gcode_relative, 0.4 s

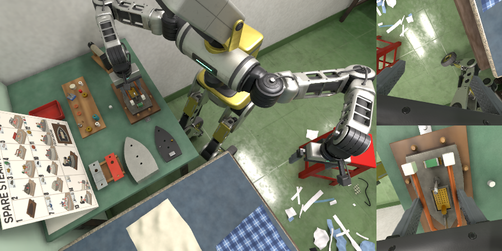R 307 -237 92, -1 0 -100, 96 -26 -1, 59. L 90 479 147, 0 0 -100, 57 -82 0, 110. Base. Camera 514 327 863, -30 -31 -90, -70 71 -1

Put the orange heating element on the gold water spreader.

T1 G91 G1 X0.1 Y0.2 Z-26.1 A0.0 B0.0 C0.0 S49.4
